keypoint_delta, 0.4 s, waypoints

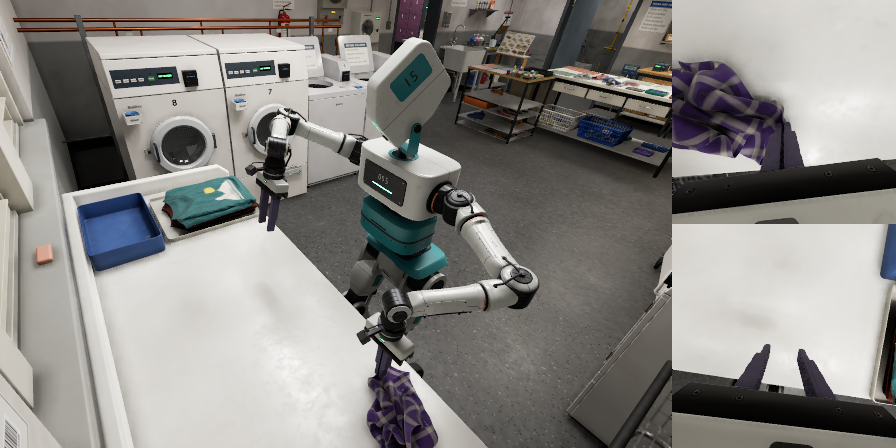R -191 676 960, -15 98 -14, -59 3 81, 50. L 174 867 560, -1 100 0, -63 0 78, 3. Base. Camera 1731, 3 57 82, 100 -6 0

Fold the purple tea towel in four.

R500500500 L500493500498500504503500497 B500500500
